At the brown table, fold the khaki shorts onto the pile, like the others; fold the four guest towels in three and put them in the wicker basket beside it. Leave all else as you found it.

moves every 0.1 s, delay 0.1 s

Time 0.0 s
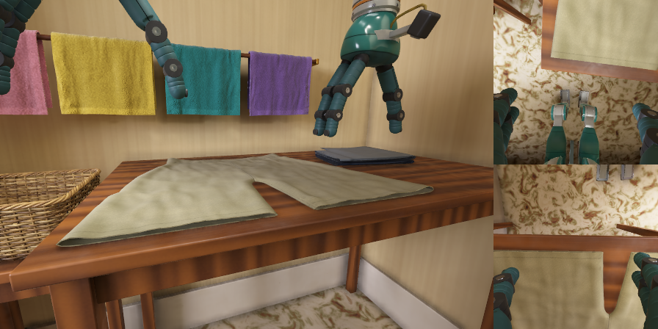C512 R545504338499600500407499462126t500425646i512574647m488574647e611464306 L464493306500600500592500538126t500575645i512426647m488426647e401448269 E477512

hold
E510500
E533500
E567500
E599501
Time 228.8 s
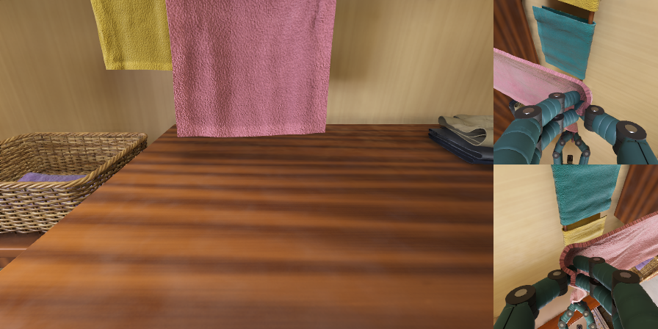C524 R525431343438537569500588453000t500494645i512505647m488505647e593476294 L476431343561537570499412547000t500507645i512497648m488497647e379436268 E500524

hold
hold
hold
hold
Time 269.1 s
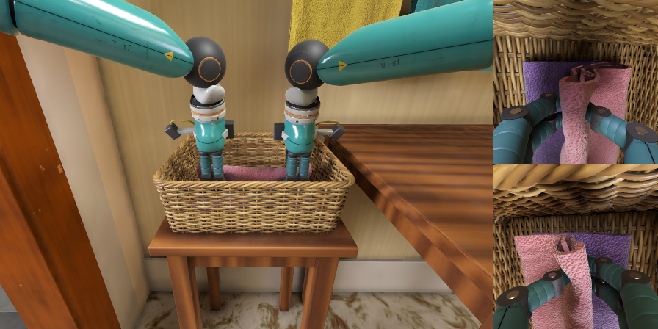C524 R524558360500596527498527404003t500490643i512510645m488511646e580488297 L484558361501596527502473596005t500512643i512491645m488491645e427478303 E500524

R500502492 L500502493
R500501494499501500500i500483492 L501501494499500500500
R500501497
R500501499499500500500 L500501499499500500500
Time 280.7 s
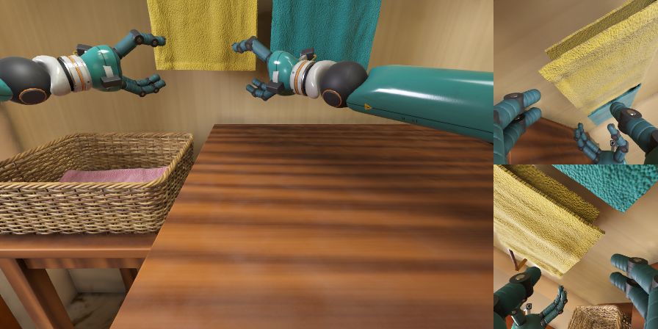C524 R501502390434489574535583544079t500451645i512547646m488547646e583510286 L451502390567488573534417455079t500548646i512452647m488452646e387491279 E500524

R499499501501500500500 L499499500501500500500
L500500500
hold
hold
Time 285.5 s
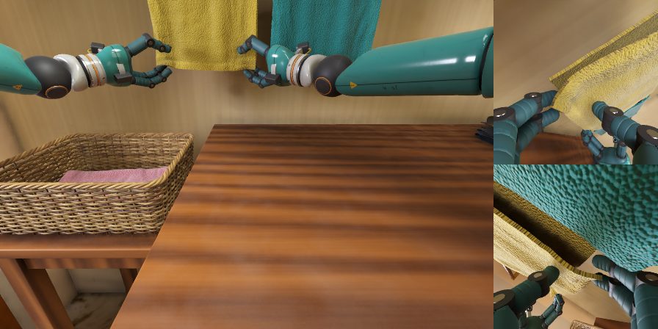C524 R501499403434487574536582546036t500473646i512526647m488526647e577496295 L451500402567487573535419454036t500527645i512474646m488474646e397486289 E500524

R500499498t500505500i500495500m500495500 L500500498t500495500m500504500
R500500497t500505500i500495500m500495500 L500500497t500495500i500505500m500504500
R500500497t500505500i500495500m500495500 L500500497t500495500i500504500m500504500
R500500497t500505500i500495500m500495500 L500500497500501500500t500495500i500504500m500504500
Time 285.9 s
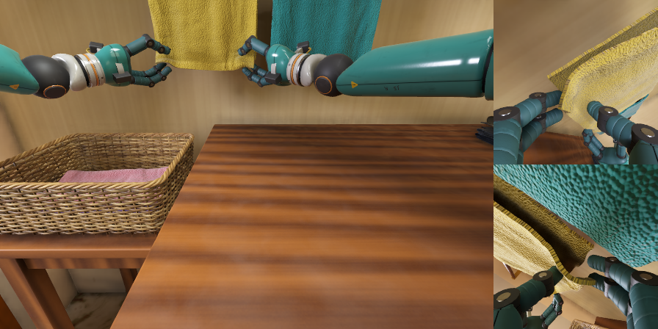C524 R501499402434487574536582546025t500479646i512521647m488521647e578497295 L451500401567487573535419454025t500521645i512479646m488478646e396486288 E500524

R500499498t500505500i500495500m500495500 L500500497t500495500i500505500m500504500
R500499498t500505500i500495500m500495500 L499499498t500495500m500504500
R500499498t500505500i500495500m500495500 L500499498t500495500i500505500m500504500
R500500498t500505500i500495500m500495500 L500499498t500495500i500505500m500504500
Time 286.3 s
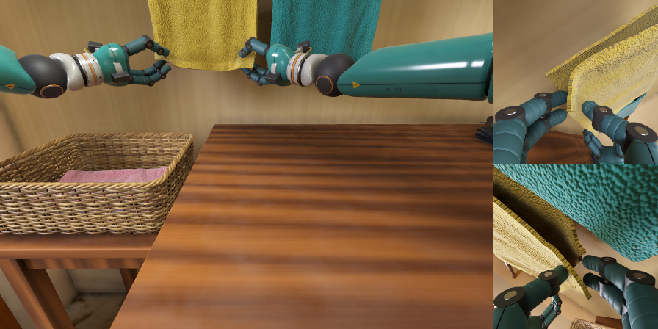C524 R501498400434487574536582546013t500485646i512515647m488515647e579497294 L451500400568487572534419453015t500515645i512484646m488483646e395486288 E500524

R500500498t500505500i500495500m500495500 L500500498t500495500i500505500m500504500
R500500498t500505500i500495500m500494500 L500500498t500495500i500505500m500504500
Rt500505500i500495500m500494500 Lt500495500i500505500m500504500
R500500499t500505500i500494500m500494500 Lt500495500i500505500m500504500
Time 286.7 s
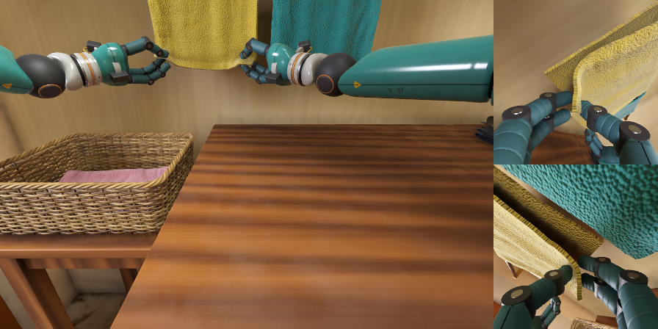C524 R501498400434487574536581546002t500490646i512510647m488509647e580498293 L451499399568487572534418453004t500509645i512490647m488487646e394486287 E500524

Rt500506499i500494499m500493499 Lt500495500i500505500m500504500
Rt500502499i500492499m500492499 Lt500494499i500506499m500505500
Rt500508497i500493497m500493497 Lt500495499i500507499m500505500
Rt500518491i500486493m500486493 Lt500498499i500503499m500506500
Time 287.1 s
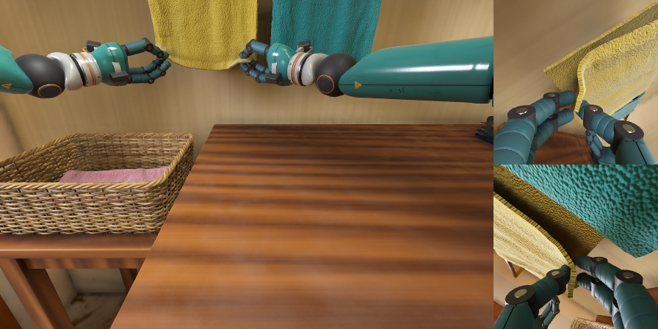C524 R501498399434487574536581546000t500491647i512508648m488508649e580498293 L451499399568487572534418453000t500506646i512492648m488491647e394486287 E500524

Rt500528485i500480489m500479489 Lm500506500
Rt500529482i500478488m500477487 Lm500507499
Rt500528483 Lt500491496i500508497m500505497
Lt500482491i500515493m500512493
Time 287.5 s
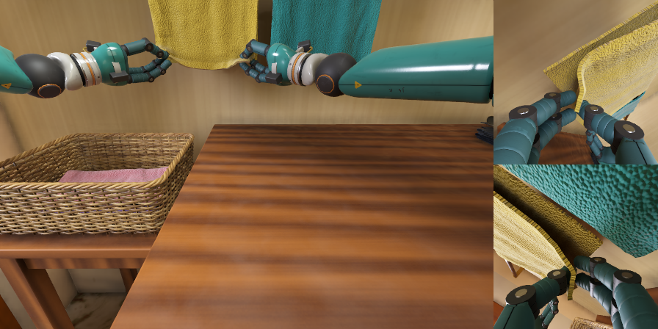C524 R501498399434487574536582546000t500493646i512506647m488506648e580498293 L451499399568487572534419453000t500507647i512492648m488494648e394486287 E500524

Lt500474484i500521489m500518489
Lt500472483i500523488m500520489
hold
hold
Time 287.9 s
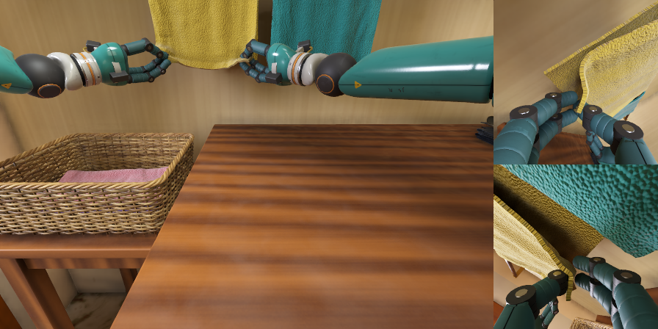C524 R501498399434487574536581546000t500493646i512505647m488506648e580498293 L451499399568487572534419453000t500505646i512494647m488495646e394486287 E500524

Lt500474484
hold
R500500499500500501500 L500500499
R500500495499500501500 L500499495498500499500
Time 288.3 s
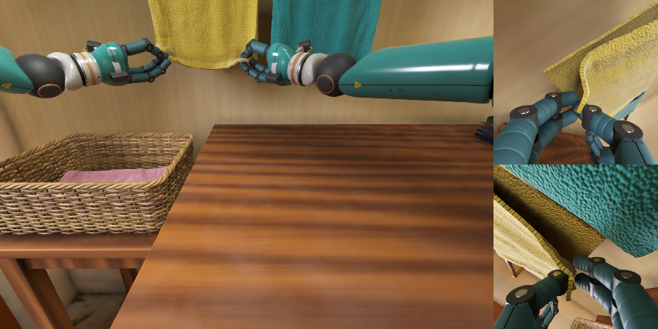C524 R501498399434487574536582546000t500493646i512505647m488506648e580498293 L451499399568487572534419453000t500505646i512494647m488496646e394486287 E500524

R499500491498500502500 L500498491496499498500
R500499487496500502500 L500498487494499497500
R499500484495499503500 L500498484493499497500
R499499482495499503500 L500497483493499496500
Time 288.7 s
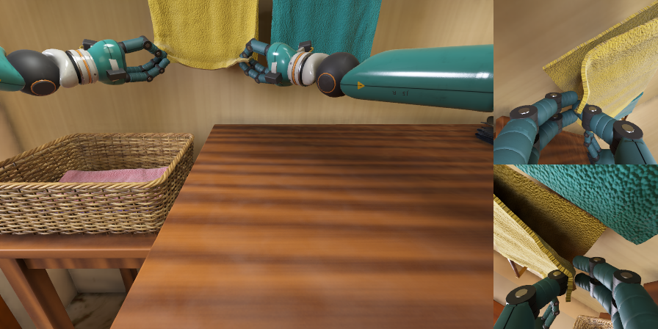C524 R500498396434488574533584543000t500493646i512505647m488506648e582502291 L451499395567489574533415458000t500505646i512494647m488496646e390485284 E500524

R499499480495500504500 L500497482492499496500
R499498479494500504500 L500496481491499496500
R499498480494499504500 L500496481491498496500
R499498481494499504500 L500497481491498496500m500508495
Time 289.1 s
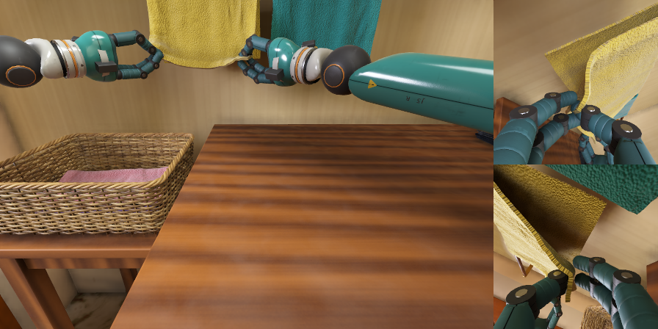C524 R500498388434491575529589536000t500493646i512505647m488506648e585511285 L451498388565495576528409469000t500503645i512493647m488505642e382483277 E500524

R499499482493499504500 L501497482491498496500
R499497484493500503500 L501496484491499497500
R500496487494500503500 L500496487491499497500
R500497490494500503500 L500495491491498497500
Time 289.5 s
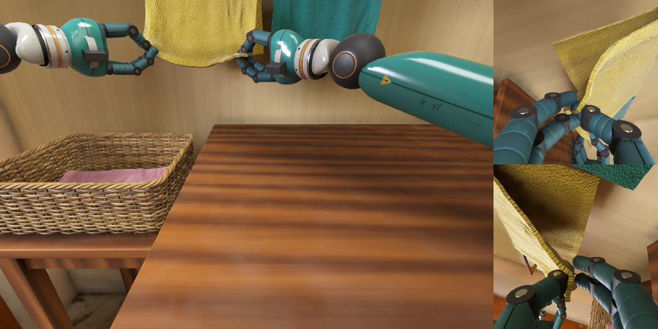C524 R500496380434495575523593527000t500493646i512505647m488506648e584518279 L451496380563502578524404483000t500503645i512493647m488505642e377484271 E500524

R500496493493500503500 L501495493491498497500
R500494495493500503500 L501493495491498497500
R500492496492500503500 L500492496490498498500
R500491496491500502500 L500490496489499498500
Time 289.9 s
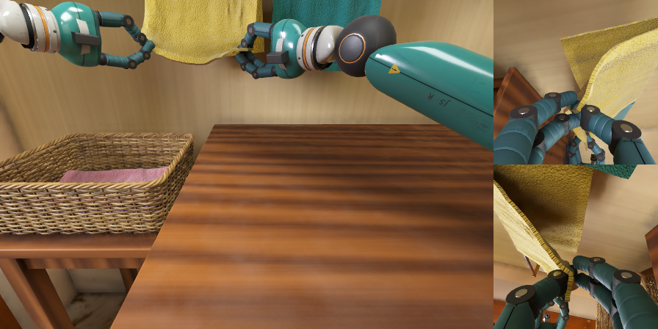C524 R500495376434499575519597518000t500493646i512505647m488506648e583521278 L451494377560510579520402497000t500503645i512493647m488505642e375485268 E500524

R499488496491500502500 L500488496488498498500
R500487497491500503500 L500488497488498498500e498481502
R500488497491500503500 L500487498488498498500e499479503
R500487498490501502500 L501486498488498498500
